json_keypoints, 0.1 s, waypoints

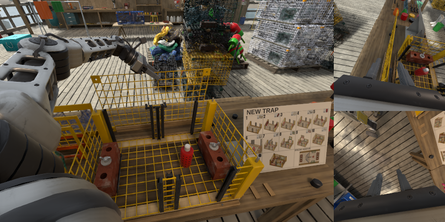R 362 -331 1130, -1 0 -100, 86 50 -1, 40. L 568 505 1065, 58 -49 -65, -66 -75 -2, 46. Base. Head 40 38. Camera 106 55 1352, 60 51 -62, 64 -77 0
{"right": {"points": [362.9, -331.5, 1250.0, 335.8, -346.4, 1130.3, 387.4, -316.4, 1129.7]}, "left": {"points": [497.6, 564.3, 1142.9, 546.2, 480.6, 1064.7, 589.3, 530.2, 1066.0]}, "base": [0.0, 0.0, 0.000], "head": [0.697, 0.665]}

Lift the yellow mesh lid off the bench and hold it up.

{"right": {"points": [362.0, -330.1, 1250.0, 335.8, -346.3, 1130.3, 387.3, -316.3, 1129.8]}, "left": {"points": [500.5, 562.7, 1141.8, 548.1, 479.1, 1062.9, 591.5, 528.4, 1064.1]}, "head": [0.695, 0.665]}
